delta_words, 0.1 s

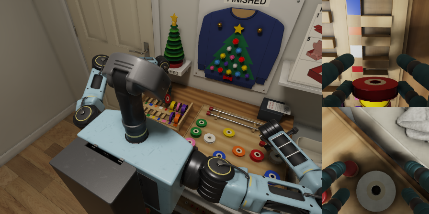R 509 739 511, 55 82 16, 28 0 -96, 66, tips 18 -41 131, 19 41 131, -19 41 131, -19 -40 131. L -11 716 897, 2 100 -1, 48 0 88, 47, tips 19 32 131, 19 -32 131, -19 -34 131, -19 34 131. Base. Camera 802, -3 66 75, 100 4 0

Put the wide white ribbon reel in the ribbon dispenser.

R right 4 down 23 away 1 tipaway 0 close 9t500505500i500495500m500495500r500505500 L down 16 away 1 tipaway 0 open 1t500500500i500500500m500523495r500477495 B500500500
